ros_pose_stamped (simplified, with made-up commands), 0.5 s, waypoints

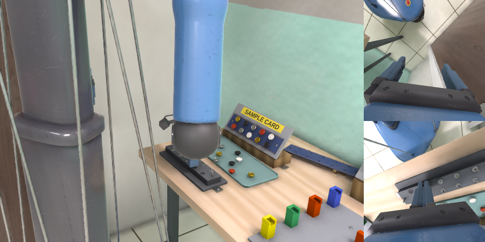R 272 -140 50, 0 0 -100, 72 69 0, 3. L 371 341 137, 0 0 -100, 5 100 0, 94. Base. Camera -652 -490 617, 84 36 -40, 40 -92 2
right_pose: {position: {x: 0.2724, y: -0.1403, z: 0.0499}, orientation: {x: 0.393, y: 0.920, z: -0.001, w: 0.001}}
right_gripper: {position: 0.0025}
left_pose: {position: {x: 0.3714, y: 0.3411, z: 0.1366}, orientation: {x: 0.024, y: 1.000, z: -0.002, w: 0.002}}
left_gripper: {position: 0.0940}
base: {forward: 0.0000, left: 0.0000, turn_left: 0.000}

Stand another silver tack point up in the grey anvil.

right_pose: {position: {x: 0.2723, y: -0.1403, z: 0.0413}, orientation: {x: 0.393, y: 0.920, z: 0.000, w: 0.001}}
right_gripper: {position: 0.0135}
left_pose: {position: {x: 0.3714, y: 0.3413, z: 0.1365}, orientation: {x: 0.024, y: 1.000, z: -0.002, w: 0.002}}
